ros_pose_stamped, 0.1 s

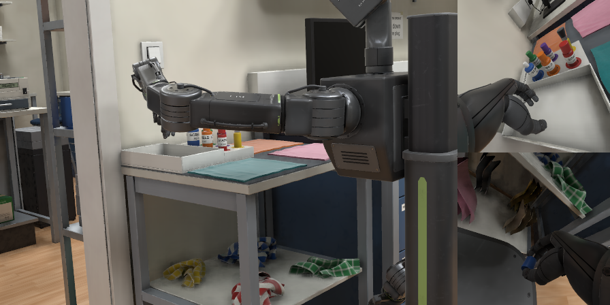R 148 -149 323, 0 0 -100, 90 -44 0, 20, tips 13 22 104, 20 55 105, 5 54 105, -8 34 48, -18 34 43. L 618 186 898, 0 0 -100, -53 85 0, 35, tips 13 -15 104, 20 -63 105, 5 -63 105, -8 -34 55, -18 -33 50. Base. Camera -671 1260 1095, 69 -71 -15, -72 -69 -5
right_pose: {position: {x: 0.1481, y: -0.1492, z: 0.3231}, orientation: {x: 0.850, y: 0.527, z: 0.000, w: 0.002}}
right_gripper: {position: 0.0199}
right_thumb: {thumb_x: 0.0130, thumb_y: 0.0222, thumb_z: 0.1043}
right_index: {index_x: 0.0201, index_y: 0.0551, index_z: 0.1053}
right_middle: {middle_x: 0.0050, middle_y: 0.0541, middle_z: 0.1054}
right_ring: {ring_x: -0.0083, ring_y: 0.0344, ring_z: 0.0478}
right_little: {little_x: -0.0181, little_y: 0.0339, little_z: 0.0434}
left_pose: {position: {x: 0.6176, y: 0.1864, z: 0.8976}, orientation: {x: -0.278, y: 0.961, z: 0.001, w: 0.000}}
left_gripper: {position: 0.0353}
left_thumb: {thumb_x: 0.0127, thumb_y: -0.0154, thumb_z: 0.1044}
left_index: {index_x: 0.0199, index_y: -0.0632, index_z: 0.1052}
left_middle: {middle_x: 0.0050, middle_y: -0.0634, middle_z: 0.1053}
left_ring: {ring_x: -0.0084, ring_y: -0.0336, ring_z: 0.0554}
left_little: {little_x: -0.0179, little_y: -0.0327, little_z: 0.0498}
base: {forward: 0.0000, left: 0.0000, turn_left: 0.000}

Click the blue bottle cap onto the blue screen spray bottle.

right_pose: {position: {x: 0.1485, y: -0.1490, z: 0.3359}, orientation: {x: 0.850, y: 0.526, z: 0.001, w: 0.003}}
right_gripper: {position: 0.0048}
right_thumb: {thumb_x: 0.0135, thumb_y: 0.0316, thumb_z: 0.1019}
right_index: {index_x: 0.0196, index_y: 0.0505, index_z: 0.1042}
right_middle: {middle_x: 0.0054, middle_y: 0.0494, middle_z: 0.1040}
right_ring: {ring_x: -0.0084, ring_y: 0.0345, ring_z: 0.0475}
right_little: {little_x: -0.0177, little_y: 0.0340, little_z: 0.0435}
left_pose: {position: {x: 0.6177, y: 0.1866, z: 0.8974}, orientation: {x: -0.278, y: 0.961, z: 0.001, w: 0.000}}
left_thumb: {thumb_x: 0.0127, thumb_y: -0.0149, thumb_z: 0.1044}
left_index: {index_x: 0.0199, index_y: -0.0626, index_z: 0.1051}
left_middle: {middle_x: 0.0050, middle_y: -0.0635, middle_z: 0.1052}
left_ring: {ring_x: -0.0085, ring_y: -0.0336, ring_z: 0.0555}
left_little: {little_x: -0.0173, little_y: -0.0327, little_z: 0.0490}
